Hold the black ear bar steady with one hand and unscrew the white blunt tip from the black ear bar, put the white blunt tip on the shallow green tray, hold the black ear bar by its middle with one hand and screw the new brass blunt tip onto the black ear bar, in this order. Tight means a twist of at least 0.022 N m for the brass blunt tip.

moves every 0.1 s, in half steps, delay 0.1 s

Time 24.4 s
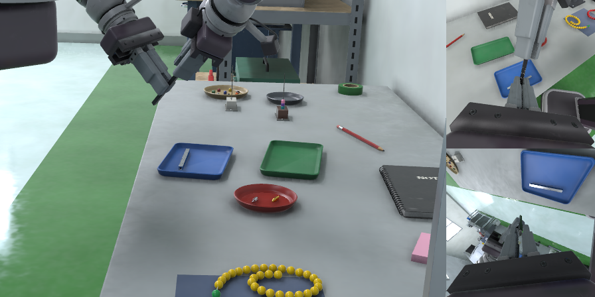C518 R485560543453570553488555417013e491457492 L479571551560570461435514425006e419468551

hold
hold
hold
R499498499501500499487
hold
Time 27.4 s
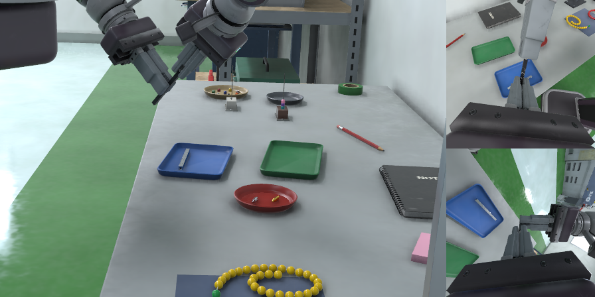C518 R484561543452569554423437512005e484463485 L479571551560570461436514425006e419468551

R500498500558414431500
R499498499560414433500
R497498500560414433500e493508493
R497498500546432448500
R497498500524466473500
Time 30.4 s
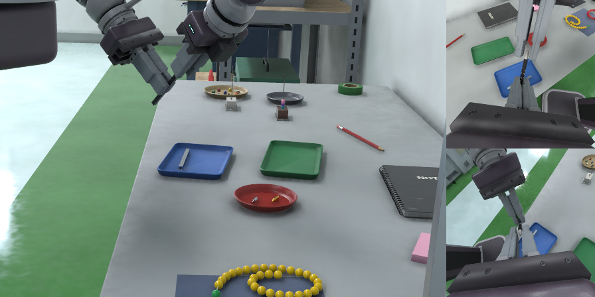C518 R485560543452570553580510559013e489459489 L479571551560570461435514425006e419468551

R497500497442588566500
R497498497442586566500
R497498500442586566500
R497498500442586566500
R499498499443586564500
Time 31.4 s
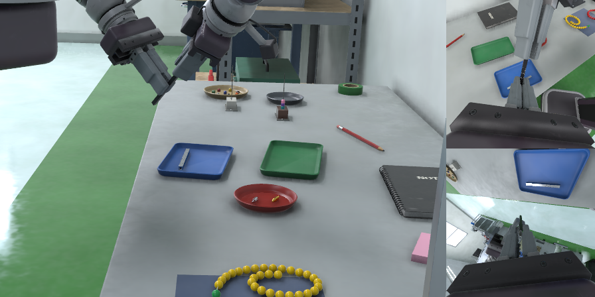C518 R485561543452570553480551416013e491457492 L479571551560570461435514425006e419468551

hold
hold
hold
R497498500501500499487
hold
hold
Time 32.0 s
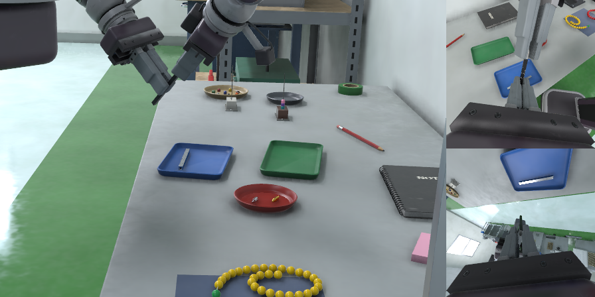C518 R485561543453570553469544416006e491457492 L479571551560570461435514425006e419468551

hold
R499498499512480487500
R499498499534448461500
R499498499552424442500
R499498499558414434500
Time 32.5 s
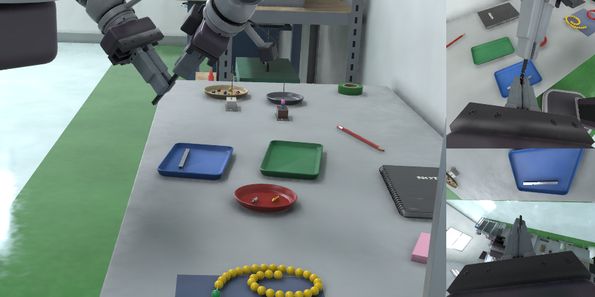C518 R485560543452570553489556418005e491457492 L479571551560570461435514425006e419468551

R499498499558412434500
R499500499558414434500
R499498499560414433500
R499498499560414433500
R499498499558414434500
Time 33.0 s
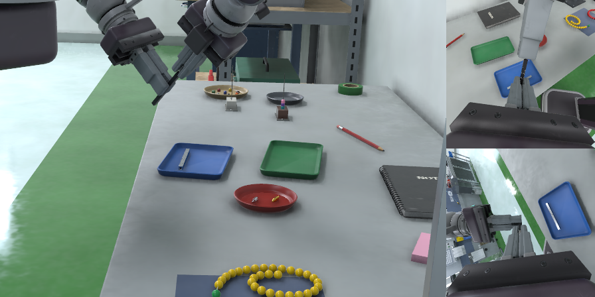C518 R485561543452570554573565481005e490458491 L479571551560570461435514425006e419468551

R499500499557414433500
R499500499557414433500
R499500499557414433500
R499498499558414434500
R499498499558414434500
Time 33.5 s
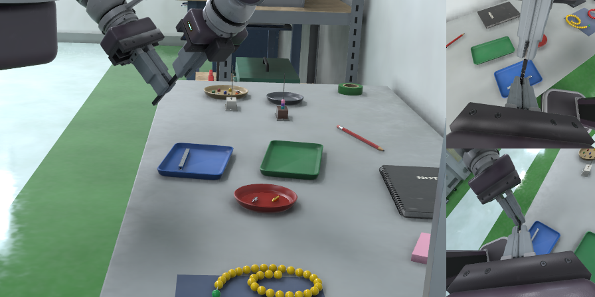C518 R484560543452570553576502565005e488459489 L479571551560570461435514425006e420468551

R499500499558414434500
R499500499558414431500
R499500499558414431500
R500498500557414433500
R500498500557414433500
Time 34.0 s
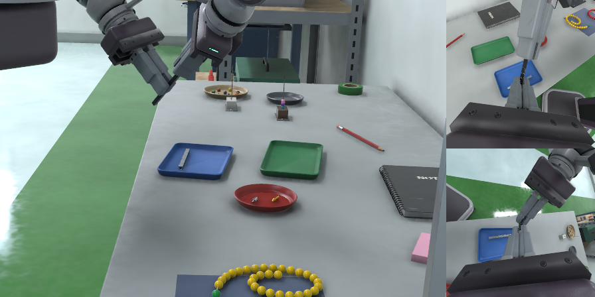C518 R484560543452570554493436577005e486460487 L479571551560570461435514425006e419468551

R500498500558414434500
R499498499560414433500
R499500499560416433500
R499500499558416431500
R499498499557414433500
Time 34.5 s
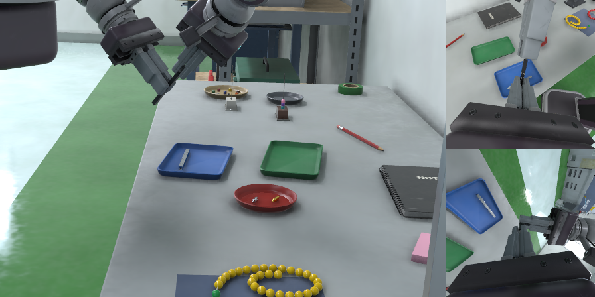C518 R484560543452569554419442503005e484463485 L479571551560570461436514425006e419468551

R500498500557414433500
R499498501558414434500
R497498500546434448500
R499498499524466473500
hold
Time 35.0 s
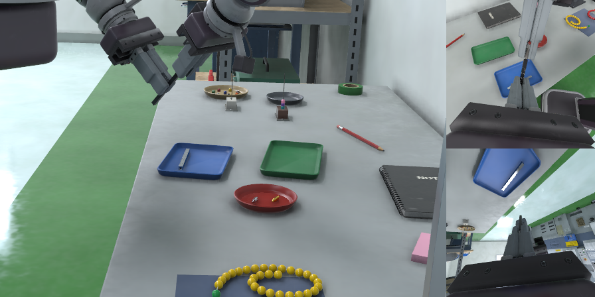C518 R485560543452570553431508428005e481466482 L479571551560570461436514425006e419468551

hold
hold
hold
R497498500500500500510
R497498500500500500508
hold
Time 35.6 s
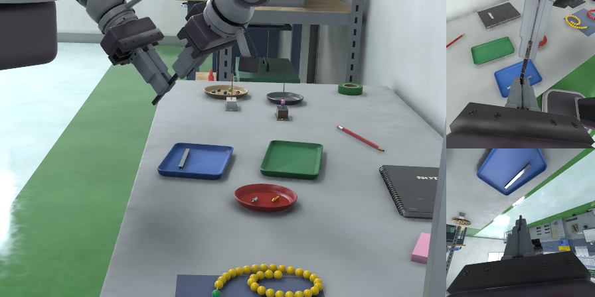C518 R485560543452570553435512425015e481466482 L479571551560570461435514425006e419468551

hold
R499498499497506503500
R499498499477536525500
R499498499455566551500
R499498499443582564500
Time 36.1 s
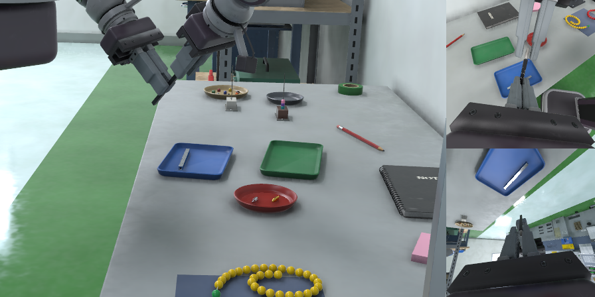C518 R485560543453570554427503432013e481466482 L479571551560570461435514425006e419468551

R499500499442586566500
R497500497442588566500
R497498497442586566500
R499498499443586567500
R499498499443586567500
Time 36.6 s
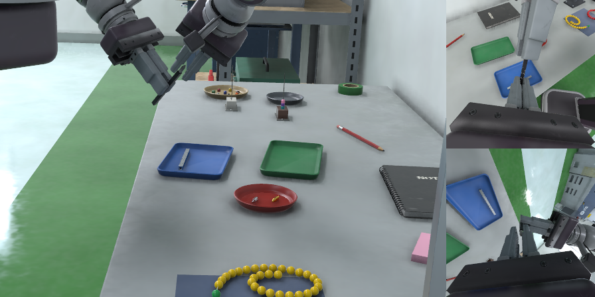C518 R484561543453570553423438513013e484463485 L479571551560570461435514425006e419468551

R499498499442586566500
R497498500442586566500
R497498500442588566500
R497498497443586567500
R499498499443586567500
